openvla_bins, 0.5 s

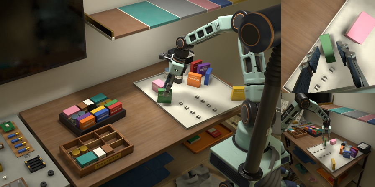R 131 -20 1946, -28 78 56, 7 -57 82, 48. Base. Camera 1163, 3 -83 -56

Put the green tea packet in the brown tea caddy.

128 128 128 128 128 128 37 128 128 128
